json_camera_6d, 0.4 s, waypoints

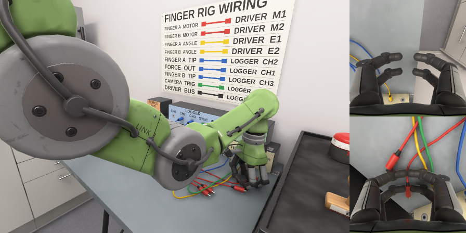R 221 210 548, -1 95 32, -28 -31 91, 0, tips 18 -7 131, 18 6 131, -18 11 129, -18 -11 129. L -304 49 809, -1 95 32, -75 -22 62, 20, tips 18 18 131, 18 -18 130, -18 -19 131, -18 18 130. Base. Camera 370, 1 -95 -32
{"right": {"position": [0.221, 0.210, 0.548], "rotation": [-0.960, 0.076, -0.269, -0.279, -0.312, 0.908], "gripper": 0.000, "thumb": [0.018, -0.007, 0.131], "index": [0.018, 0.006, 0.131], "middle": [-0.018, 0.011, 0.129], "ring": [-0.018, -0.011, 0.129]}, "left": {"position": [-0.304, 0.049, 0.809], "rotation": [-0.657, 0.232, -0.718, -0.754, -0.219, 0.619], "gripper": 0.020, "thumb": [0.018, 0.018, 0.131], "index": [0.018, -0.018, 0.130], "middle": [-0.018, -0.019, 0.131], "ring": [-0.018, 0.018, 0.130]}, "base": [0.000, 0.000, 0.000]}

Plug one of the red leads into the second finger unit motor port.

{"right": {"position": [0.221, 0.185, 0.540], "rotation": [-0.960, 0.074, -0.271, -0.281, -0.313, 0.907], "gripper": 0.000, "thumb": [0.018, 0.012, 0.116], "index": [0.018, -0.021, 0.108], "middle": [-0.018, -0.013, 0.111], "ring": [-0.018, 0.014, 0.111]}, "left": {"position": [-0.303, 0.049, 0.810], "rotation": [-0.650, 0.231, -0.724, -0.760, -0.214, 0.614], "gripper": 0.020, "thumb": [0.018, 0.019, 0.131], "index": [0.018, -0.018, 0.130], "middle": [-0.018, -0.019, 0.131], "ring": [-0.018, 0.018, 0.130]}, "base": [0.000, 0.000, 0.000]}
